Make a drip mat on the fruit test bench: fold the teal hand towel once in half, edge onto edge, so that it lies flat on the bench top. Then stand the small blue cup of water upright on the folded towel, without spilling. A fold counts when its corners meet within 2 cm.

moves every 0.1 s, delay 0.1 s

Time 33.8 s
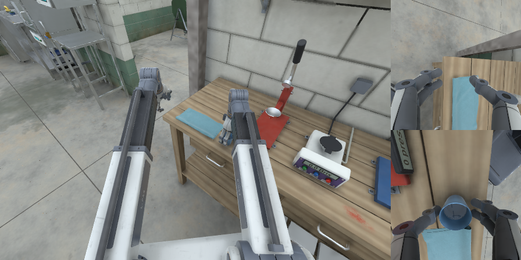C547 R541656383499600500436500423053t500465645i512535647m488535647e541598357 L460633423504588547560460570050t500534645i512467646m488467647e456584370

Rt500505500i500495500m500495500
Rt500505500i500495500m500495500
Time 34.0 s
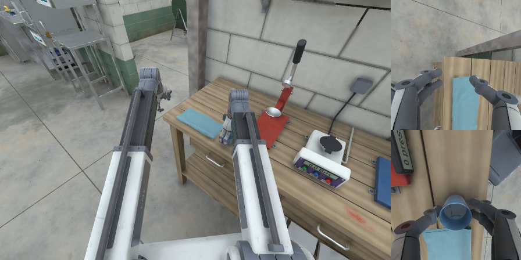C547 R541656383499600500436500423048t500467645i512532647m488532647e541598357 L460633423504588547560460570050t500534645i512467646m488467647e456584370

Rt500502500i500495500m500495500
Rt500499500i500495500m500499500
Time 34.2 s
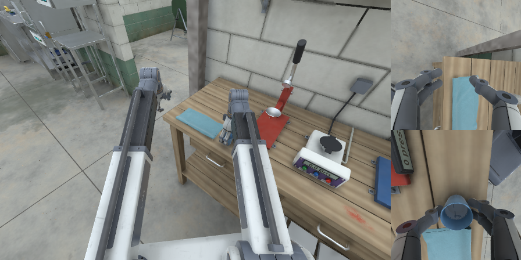C547 R541656383499600500436500423043t500470646i512529647m488530647e541598357 L460633423504588547560460570050t500534645i512467646m488467647e456584370

R499494500t500502500i500499500m500498500
R497488502t500506499i500498499m500496499
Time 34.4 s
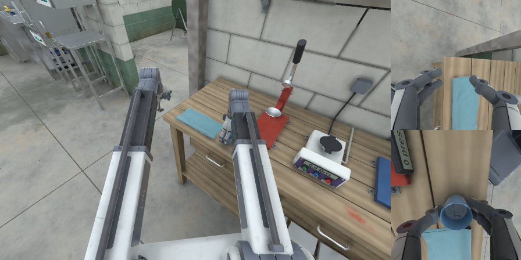C547 R541656383499600500436500423043t500469646i512528647m488530647e541598357 L460633423504588547560460570050t500534645i512467646m488467647e456584370

R492484508t500510498i500496499m500494499
R486482515t500511497i500494498m500493498
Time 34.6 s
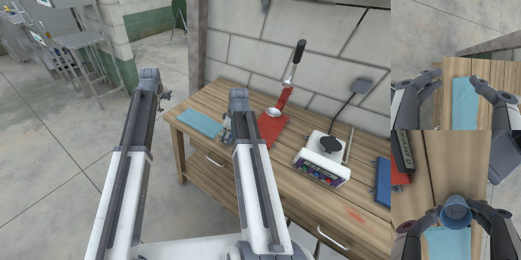C547 R541654383499600501436500423042t500469646i512528647m488530647e541596358 L460633423504588547560460570050t500534645i512467646m488467647e456584370

R478483522i500493499m500492498
R473486527m500491498
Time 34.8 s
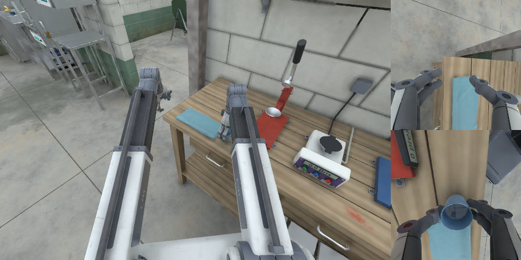C547 R538650386499600500436500423040t500471645i512528647m488530647e539593361 L460633423504588547560460570050t500534645i512467646m488467647e456584370

R471490530t500509498
R471493531i500493498
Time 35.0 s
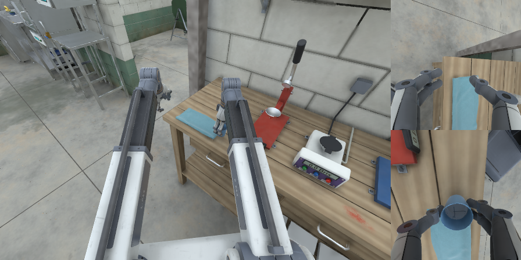C547 R532647392499600500436500423040t500471645i512527647m488530647e534591367 L460633423504588547560460570050t500534645i512467646m488467647e456584370

R471497531
R471500531
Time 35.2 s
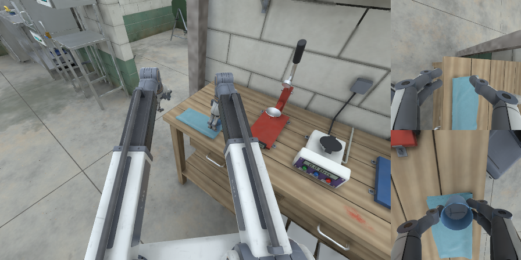C547 R525646401499600500436500423040t500471645i512527647m488529647e526589378 L460633423504588547560460570050t500534645i512467646m488467647e456584370

R471503531
R471506530
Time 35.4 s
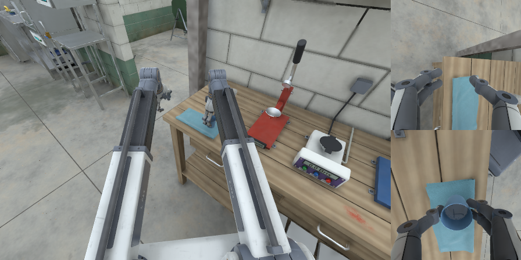C547 R520646406499600500436500423040t500471645i512527646m488529647e523589381 L460633423504588547560460570050t500534645i512467646m488467647e456584370

R475509526
R479512521
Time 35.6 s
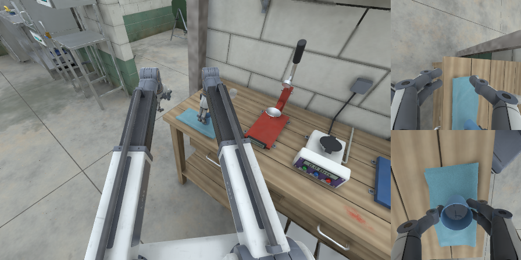C547 R512648414499600500436500423040t500471645i512527646m488529647e516591391 L460633423504588547560460570050t500534645i512467646m488467647e456584370

R486512515
R491512509
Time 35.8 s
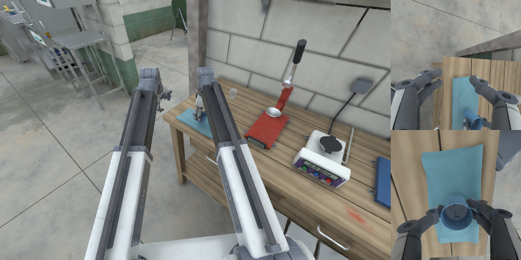C547 R508651418499600500436500423040t500471645i512527646m488529647e513594394 L460633423504588547560460570050t500534645i512467646m488467647e456584369

R496510503
R498506501
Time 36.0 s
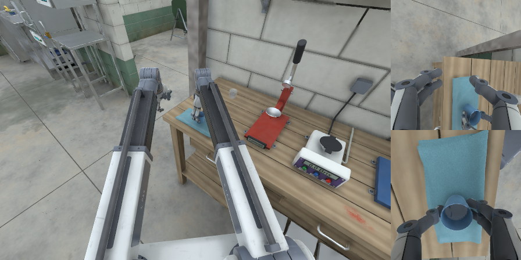C547 R507654420499600500436500423040t500471645i512527646m488529647e512595395 L460633423504588547560460570050t500534645i512467646m488467647e456584369

R500502500
hold
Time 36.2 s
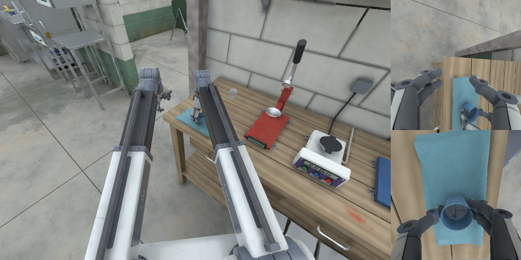C547 R507655420499600500436500423040t500471645i512527646m488529647e512597395 L460633423504588547560460570050t500534645i512467646m488467647e456584369

hold
Rt500505499i500497499m500496499
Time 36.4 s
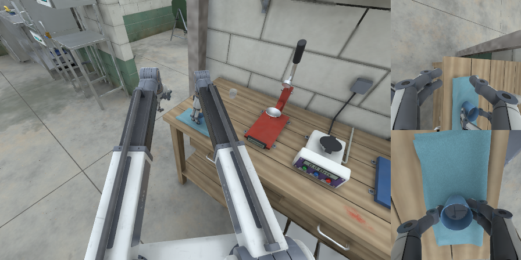C546 R502654420499600501436500423040t500471645i512527646m488529647e508596395 L455631423504588547559460570050t500534645i512467646m488467647e452583370

Rt500499500i500499500m500500501
Rt500498500i500501500m500502500
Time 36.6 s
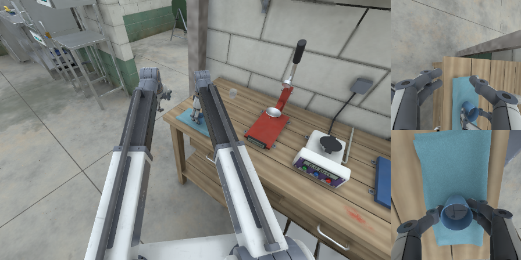C546 R502654420499600501436500423040t500471645i512527646m488529647e508596395 L455631423504588547559460570050t500534645i512467646m488467647e452583370

Rt500497500i500503500m500503500
Rt500497500i500504500m500504500
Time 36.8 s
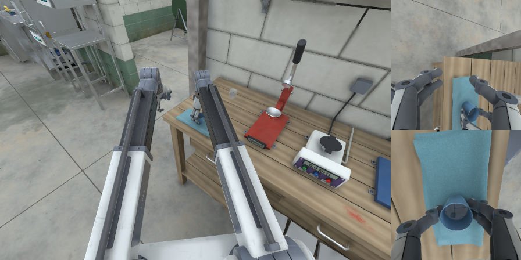C546 R502654420499600501436500423043t500469645i512528646m488531647e508596395 L455632423504588547559460570050t500534645i512467646m488467647e452583370

Rt500493500i500509500m500507500
Rt500485500i500516500m500514500
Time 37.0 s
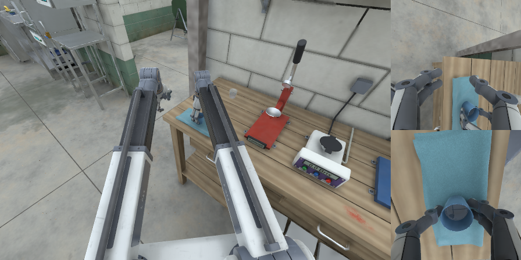C547 R507656420499600501436500423046t500468645i512530646m488532647e512597395 L460633423504588547560460570050t500534645i512467646m488467647e456584370

Rt500480500i500521500m500519499
Rt500484500
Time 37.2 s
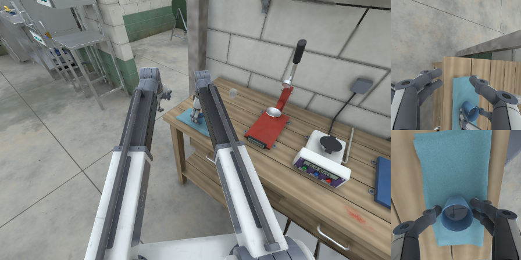C547 R507656420499600501436500423064t500459646i512540647m488541647e512597395 L460633423504588547560460570050t500534645i512467646m488467647e456584370

hold
hold
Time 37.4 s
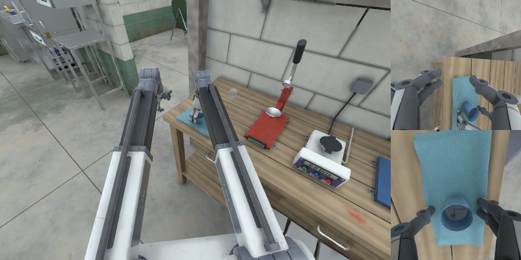C547 R507656420499600501436500423083t500449646i512549647m488549647e512597395 L460633423504588547560460570050t500534645i512467646m488467647e456584370

hold
hold
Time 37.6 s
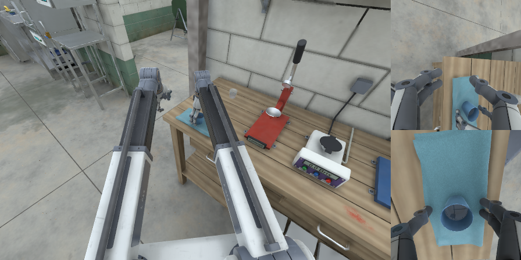C547 R507656420499600501436500423089t500446646i512552646m488553646e512597395 L460633423504588547560460570050t500534645i512467646m488467647e456584370

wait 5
R500493499
R500485498
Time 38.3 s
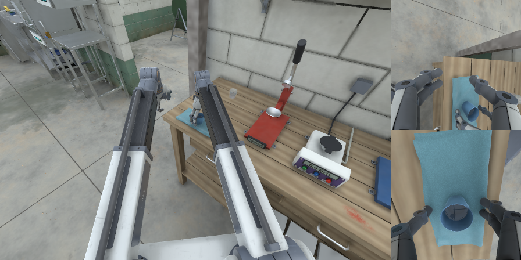C547 R507656420499600501436500423089t500446646i512552646m488553646e512597395 L460633423504588547560460570050t500534645i512467646m488467647e456584370

R500476497
R501467494
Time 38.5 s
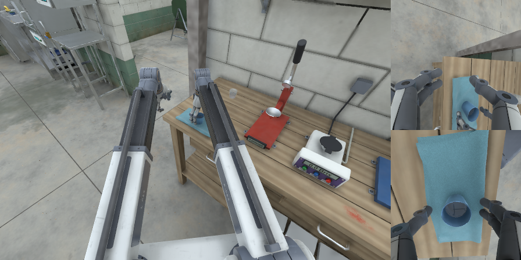C547 R507652420499600501436500423089t500446646i512552646m488553646e512595395 L460633423504588547560460570050t500534645i512467646m488467647e456584369

R500459484501500499500
R498454474
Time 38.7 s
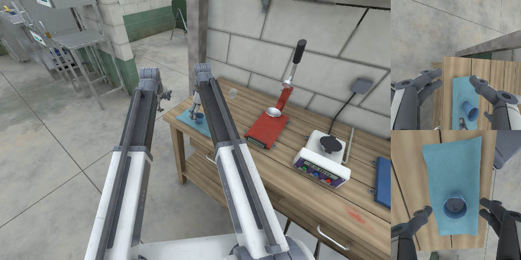C547 R507642417500600501436501423089t500446646i512552646m488553646e512585392 L460633423504588547560460570050t500534645i512467646m488467647e456584369

R495458462
R493466456
